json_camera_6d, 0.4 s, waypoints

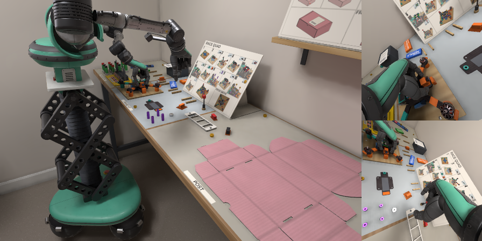R -12 -191 1017, 2 88 47, 22 -46 86, 32, tips 15 14 124, 15 79 126, 6 43 74, -10 40 66, -22 39 60. L -212 -206 1315, 4 90 42, -89 22 -39, 21, tips 15 -22 124, 15 -72 126, 7 -43 74, -10 -40 66, -22 -39 58. Base. Camera 494, -1 -88 -47
{"right": {"position": [-0.012, -0.191, 1.017], "rotation": [-0.976, -0.085, 0.199, 0.216, -0.464, 0.859], "gripper": 0.032, "thumb": [0.015, 0.014, 0.124], "index": [0.015, 0.079, 0.126], "middle": [0.006, 0.043, 0.074], "ring": [-0.010, 0.040, 0.066], "little": [-0.022, 0.039, 0.060]}, "left": {"position": [-0.212, -0.206, 1.315], "rotation": [0.451, 0.363, -0.815, -0.892, 0.223, -0.394], "gripper": 0.021, "thumb": [0.015, -0.022, 0.124], "index": [0.015, -0.072, 0.126], "middle": [0.007, -0.043, 0.074], "ring": [-0.010, -0.040, 0.066], "little": [-0.022, -0.039, 0.058]}, "base": [0.000, 0.000, 0.000]}

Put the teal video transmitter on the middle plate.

{"right": {"position": [-0.012, -0.191, 1.017], "rotation": [-0.976, -0.085, 0.199, 0.216, -0.464, 0.859], "gripper": 0.032, "thumb": [0.015, 0.014, 0.124], "index": [0.015, 0.079, 0.126], "middle": [0.006, 0.043, 0.074], "ring": [-0.010, 0.040, 0.066], "little": [-0.021, 0.039, 0.059]}, "left": {"position": [-0.212, -0.244, 1.299], "rotation": [0.451, 0.363, -0.815, -0.892, 0.223, -0.394], "gripper": 0.021, "thumb": [0.015, -0.021, 0.124], "index": [0.015, -0.072, 0.126], "middle": [0.006, -0.043, 0.073], "ring": [-0.010, -0.040, 0.065], "little": [-0.021, -0.039, 0.060]}, "base": [0.000, 0.000, 0.000]}
